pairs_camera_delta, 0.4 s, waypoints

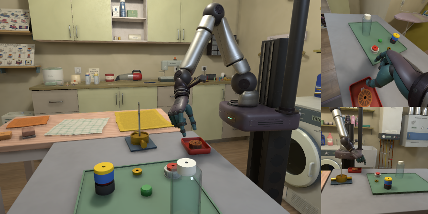R 109 88 788, 33 94 -2, -58 19 -80, 46, tips 15 5 125, 15 88 126, 6 43 74, -10 40 66, -22 39 59. Base. Camera 1187, 0 -97 -22

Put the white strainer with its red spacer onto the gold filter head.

position x=-75 y=+74 z=-143 rotation rx=-0.2 ry=+7.0 rz=+1.7 grip=+1 thumb thumb_x=+0 thumb_y=+0 thumb_z=+0 index index_x=+0 index_y=+1 index_z=+0 middle middle_x=+0 middle_y=+0 middle_z=-1 ring ring_x=+0 ring_y=+0 ring_z=+0 little little_x=+0 little_y=+0 little_z=+0 | base forward=+0 left=+0 turn_left=+0.0
